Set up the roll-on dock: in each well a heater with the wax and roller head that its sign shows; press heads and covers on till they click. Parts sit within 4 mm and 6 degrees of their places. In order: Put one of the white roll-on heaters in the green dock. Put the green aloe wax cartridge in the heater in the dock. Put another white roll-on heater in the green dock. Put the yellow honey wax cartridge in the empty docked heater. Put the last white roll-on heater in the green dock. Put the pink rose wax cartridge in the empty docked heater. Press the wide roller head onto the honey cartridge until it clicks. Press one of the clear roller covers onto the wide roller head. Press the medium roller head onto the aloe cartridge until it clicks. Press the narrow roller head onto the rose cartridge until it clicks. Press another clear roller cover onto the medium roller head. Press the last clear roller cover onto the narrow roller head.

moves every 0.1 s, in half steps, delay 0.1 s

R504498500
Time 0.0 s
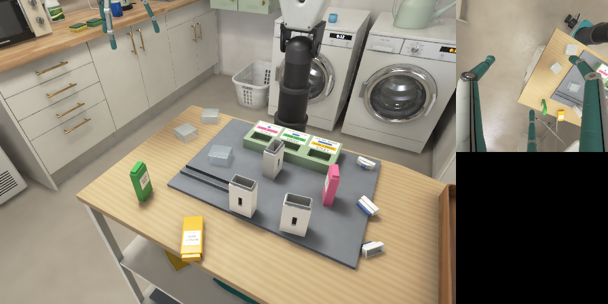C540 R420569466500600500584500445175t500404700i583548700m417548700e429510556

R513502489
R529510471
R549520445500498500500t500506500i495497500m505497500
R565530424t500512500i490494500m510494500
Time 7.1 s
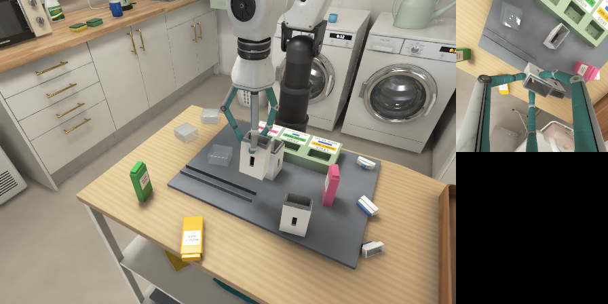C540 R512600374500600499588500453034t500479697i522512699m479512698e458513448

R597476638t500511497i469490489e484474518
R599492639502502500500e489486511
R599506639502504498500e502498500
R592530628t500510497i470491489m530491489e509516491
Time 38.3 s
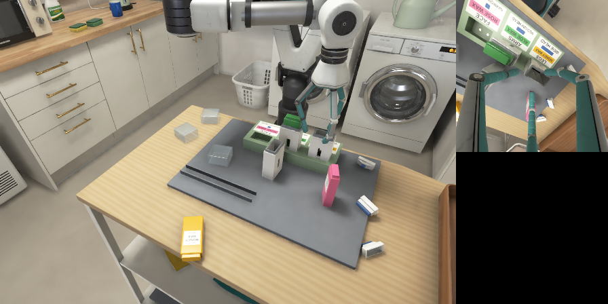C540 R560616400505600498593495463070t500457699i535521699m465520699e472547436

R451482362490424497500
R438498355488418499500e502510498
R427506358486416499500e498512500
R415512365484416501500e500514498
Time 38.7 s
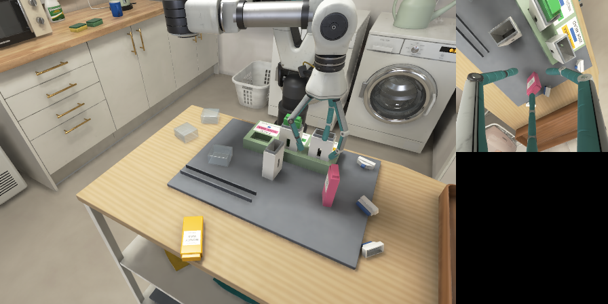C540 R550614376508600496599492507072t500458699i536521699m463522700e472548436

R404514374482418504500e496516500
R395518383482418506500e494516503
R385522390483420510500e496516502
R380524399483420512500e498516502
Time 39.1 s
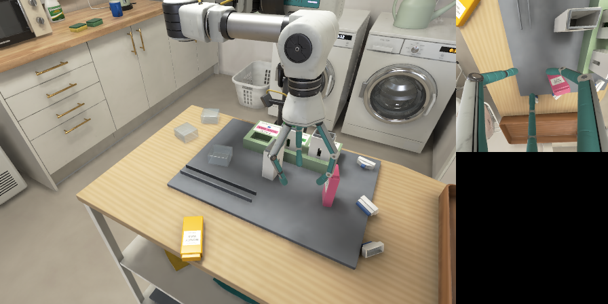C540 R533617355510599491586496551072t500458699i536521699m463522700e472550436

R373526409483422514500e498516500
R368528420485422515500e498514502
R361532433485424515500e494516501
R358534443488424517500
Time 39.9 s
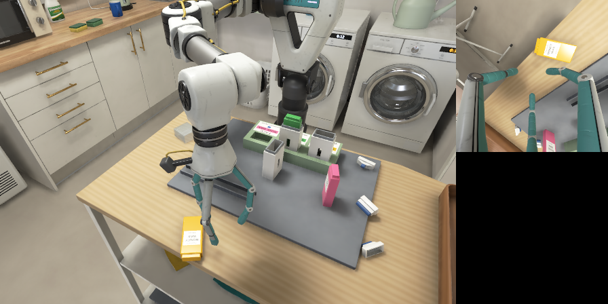C540 R490628334504599484521515597072t500458699i536521699m463522700e470555437

R419550489497460514500
R447552491497472510500
R473544494
R490526497
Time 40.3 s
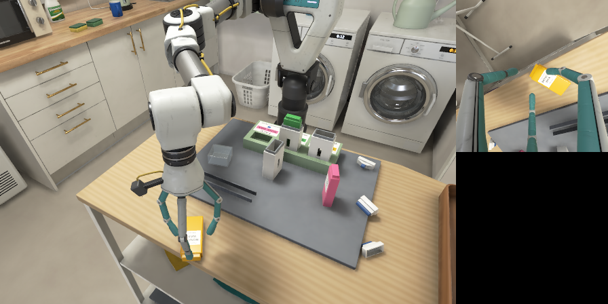C540 R475638331502598483497517598072t500458699i536521699m463522700e471561437

hold
hold
hold
R504520498
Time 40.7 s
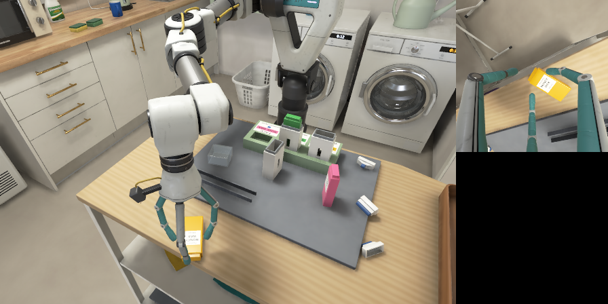C540 R475639331501598482496518598072t500458699i536521699m463522700e471561437

R503538494
R505550491
R503546492500498500500
R504538496
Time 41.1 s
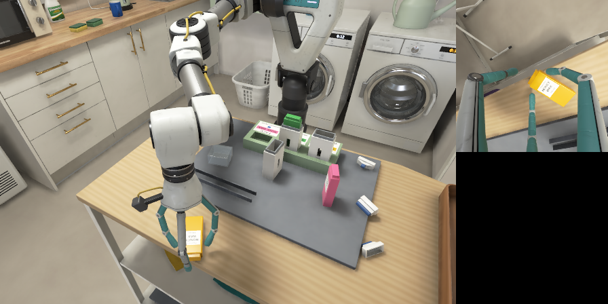C540 R475646330501598482496518598072t500458699i536521699m463522700e476565435

R504528498
hold
R504506502
hold
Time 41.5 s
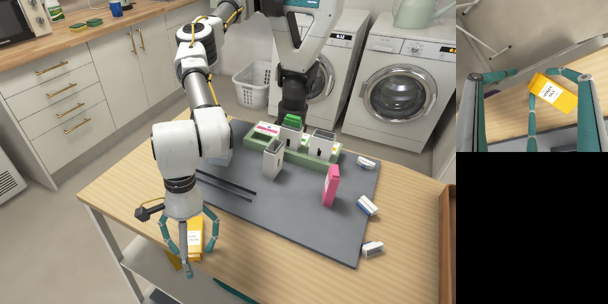C540 R475650329502598482495518598072t500458699i536521699m463522700e478567434

Rt500503500i498498500m502498500
Rt500508500i493496500m507496500
Rt500512500i490494500m510494500
Rt500512500i490494500m511494500
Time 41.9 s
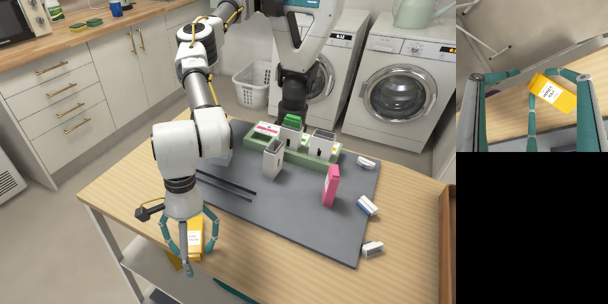C540 R475650329502598482495518598062t500463699i532519699m467519700e478567434

Rt500512500i490494500m511494500
Rt500502500i499500500m502500500
Rt500502499i491497498m509496498
Rt500508496i482492494m518491494
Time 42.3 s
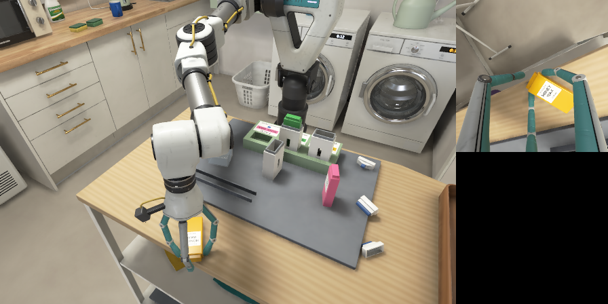C540 R475650329502598482495518598049t500473699i530515700m470515700e478567434

Rt500518494i471486490m529485490
Rt500516495i471486491m529486491
Rt500508498
Rm529491491
Ri471492491m529492491
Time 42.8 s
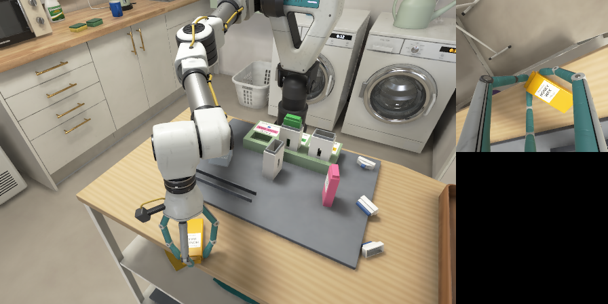C540 R475650329501598482495518598037t500485695i528509698m471509698e478567434

Ri471492492
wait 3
Rm529493492
R502496504
hold
hold
Ri471493492
hold
hold
R505472506498500502500e484482505
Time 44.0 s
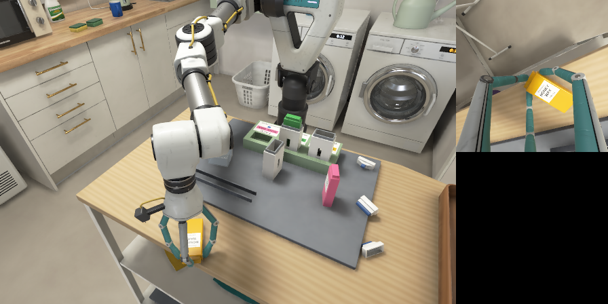C540 R475650329501598482495518598037t500485695i528509698m471509698e478567434

R505448512496502502500m530493491e459470516
R506430524488504505500i470493491e417464538
R507428537483508508500e397468558
R508430547477510510500e390474572
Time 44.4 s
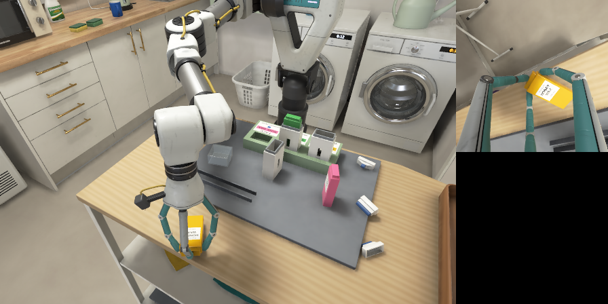C540 R475641332498597477497523597036t500486695i528509698m471509698e466562440

R512430561467514513500e386474587
R517432573459516516500m530494491
R520428587452518519500
R525422596444520519500
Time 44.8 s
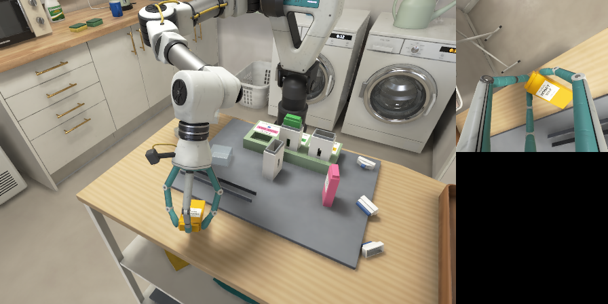C540 R475630341486589457502543590036t500486695i528509698m471509698e447558455

R526416604436522520500
R528412610428524521500i469493491m531494491
R528408612424522521500t500504499
R528404612420522521500
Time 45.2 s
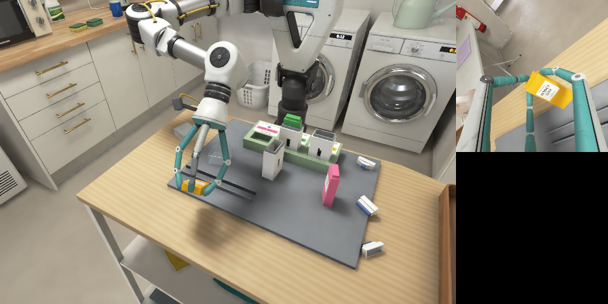C540 R477617355470568433505571570036t500487695i528510698m471509698e438561468

R526402612415520520500
R525404614413518518500
R522408610415514518500
R520414603421512517500i469493491
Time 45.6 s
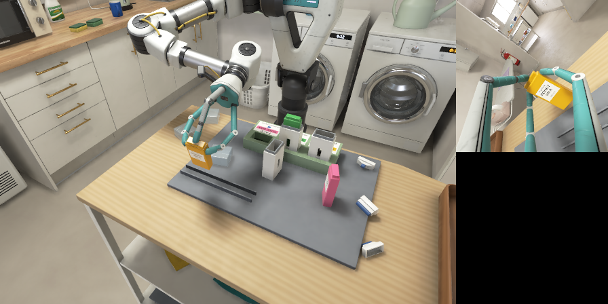C540 R480596374455522413501597524036t500486695i528510698m472509698e434575479

R516422591431508516500
R515432577443506513500i469494491e504550526
R511450555459504510500m531494491e504546526
Re504534520
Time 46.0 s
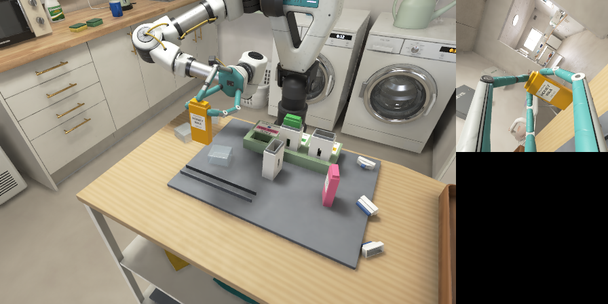C540 R481582388452488413494599490036t500486695i528510698m471510698e434583483

R505486512m531495491
hold
hold
hold
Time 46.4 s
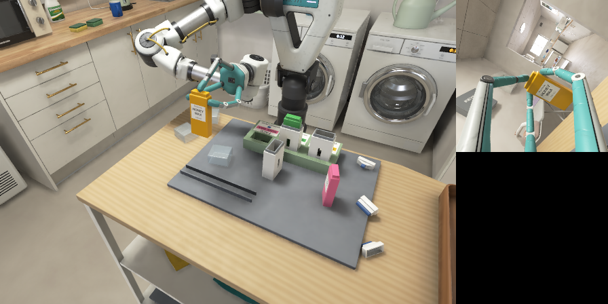C540 R482581390451483414492599485036t500487695i528510698m472510698e435585484

Ri469494491
hold
R502498500
R502498498
Ri469495491
hold
Ri468495491
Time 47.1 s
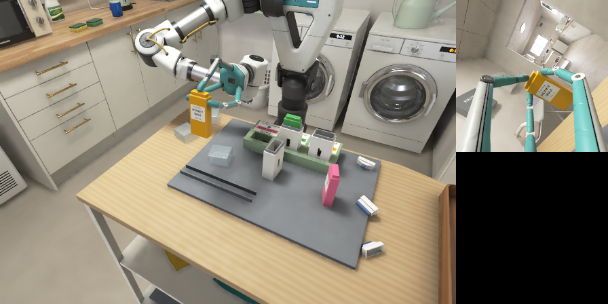C540 R481581389451483414492599485036t500487695i528510698m472510698e435585484

hold
hold
Rt500503499 B499501500
B491506500
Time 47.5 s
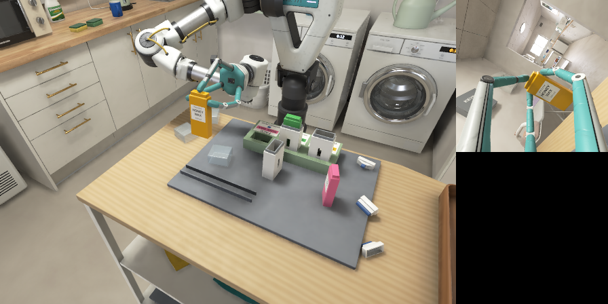C540 R481581389451484414492599485036t500487695i528511698m471510698e435585484

Rm531495492 B479513500
B470518500
R516494501 B471518501
Rm532495491 B480512501
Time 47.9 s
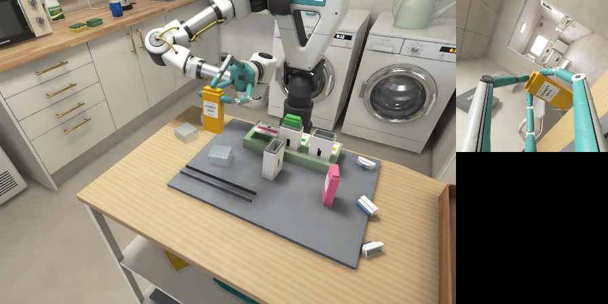C540 R493580395451483414492599485036t500487695i528511698m471510699e447585488

B491506500
B493507499
B486515499
B477526499
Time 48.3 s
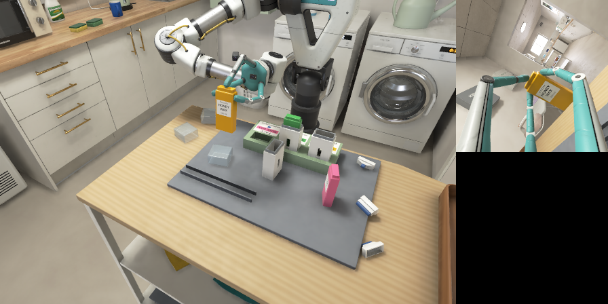C540 R497581396451484414493599485036t500487695i528511698m471511699e452585491

B469536499
Rt500502499 B463543498
Rm532495491 B459548498
B457549498
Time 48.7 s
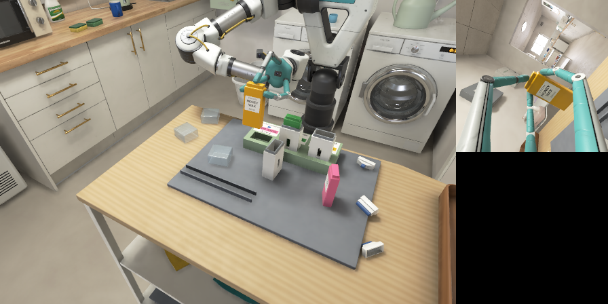C540 R522581399451483414492599485036t500487695i528511698m471511699e476586492

B457548498
B458546498
B460543498
B465539498
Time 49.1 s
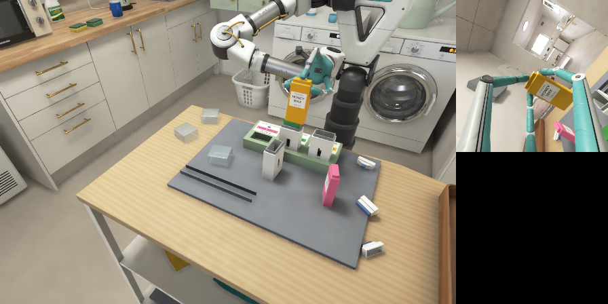C540 R548581403450484415492599486036t500487695i528511698m471511699e502585499

B471532499
B478525499
B486516500
hold
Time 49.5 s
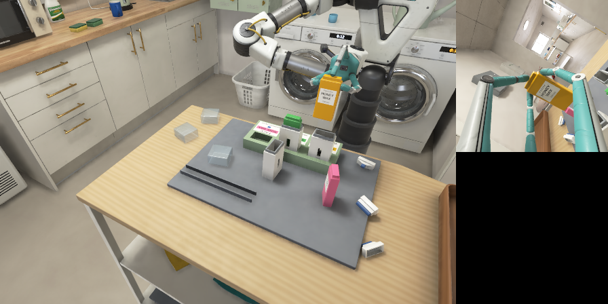C540 R563581406450483415492599486036t500487695i528511698m471511699e516585502

hold
hold
Rt500501500
hold
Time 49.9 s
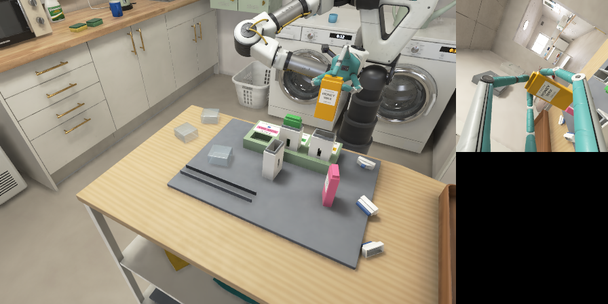C540 R561581406450484415492599485036t500487695i528511698m471511699e516585502

R508496499500500502500
hold
hold
hold
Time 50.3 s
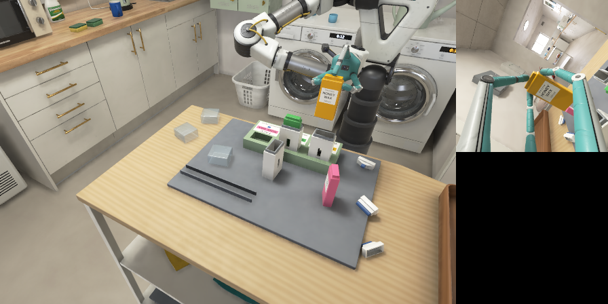C540 R562581406450483415492599486037t500486695i528511698m471511699e517585501

R504498500
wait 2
R510524503e506532518
R516550504500498500500e512552525
R518568504
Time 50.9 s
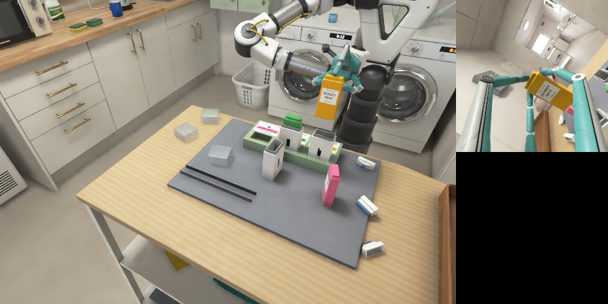C540 R563583406450483415492599486037t500486695i528511698m471511699e518589502

R516566503
R512544501
R508524501
hold
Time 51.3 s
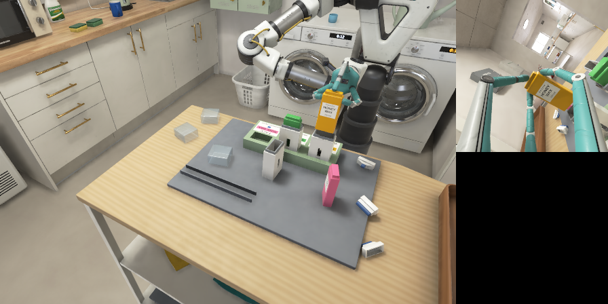C540 R565592406451483415492599485037t500486695i528511698m471511699e520595504

hold
hold
hold
R502496500504500498500
R500498498510500495500m533496491
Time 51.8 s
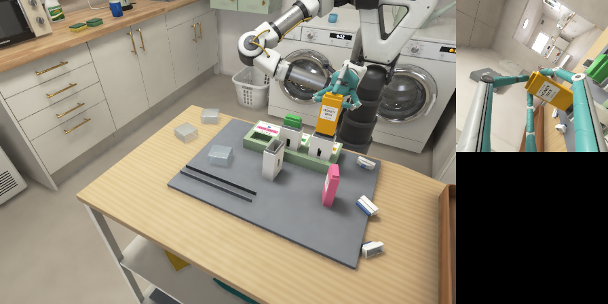C540 R565593406451483415492599485037t500486695i528511698m471511699e520595504

R500498496511500493500
R502502498511500493500
R502502500m532495491
R502504500
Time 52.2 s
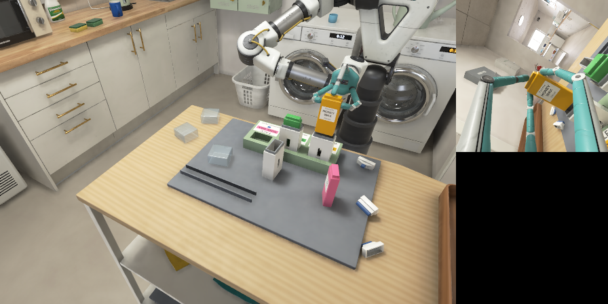C540 R564594406450491414496600492037t500487695i528511699m471511699e520595504

R502506500
R504508500
R504510500
R504510500t500501500
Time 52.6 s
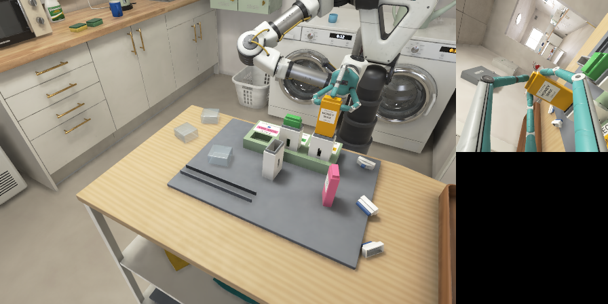C540 R564596406450492414496600492036t500486695i528511699m471511699e520595505

hold
hold
R504500502
hold
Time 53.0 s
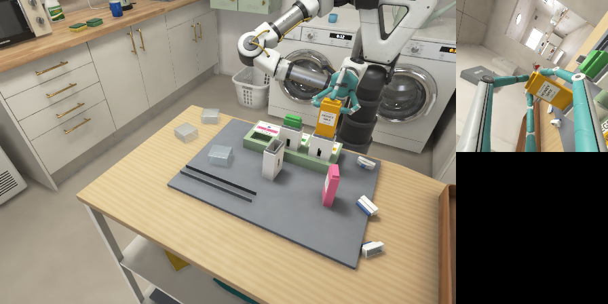C540 R564597406450492414496600492037t500486695i528511699m471511699e520596505

hold
hold
R502526500i467495491
R502554500e503512510
R502574500i467495490
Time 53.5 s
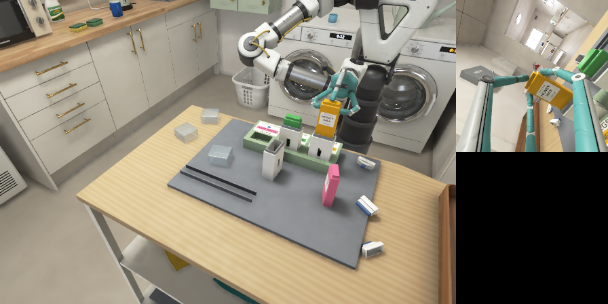C540 R564601406450492414496600492037t500486695i528511699m471511699e521597505

R504574500
R504566500
R504554502
R502540502
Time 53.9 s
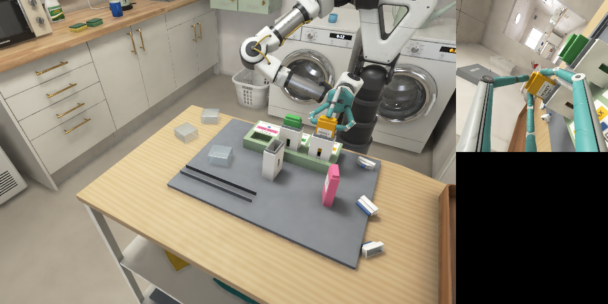C540 R564612405450491414496600492037t500486695i528511699m471511699e522600506

R502526502i477493494m523493494
R502512500t500501500i491499499m508499499
Rt500499500i500501500m500501500
R502496500t500499500i501501500m499501500
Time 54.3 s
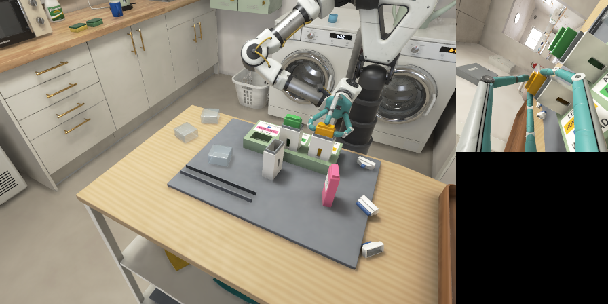C540 R564616405450491414496600492038t500486696i529512699m470511699e523603507

R502494502t500497500i501501500m499501500
R502492502t500497500i501501500m499501500
R504492502t500491501i504503500m496503500
R504490500t500481503i509508500m491509500
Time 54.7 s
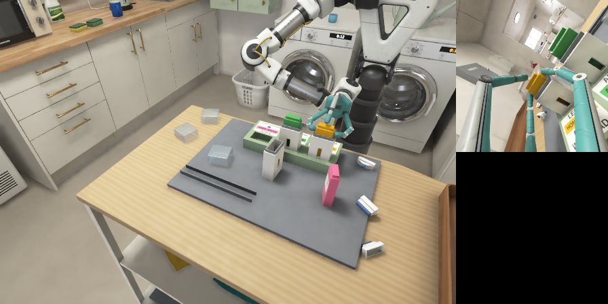C540 R564616406450492414496600492045t500482696i531513699m468513699e523602507

Rt500480503i508508500m492509500
R502492500t500485502i504505500m497506500
Rt500493501i499501500m502501500
R502496502i497500500m504499500
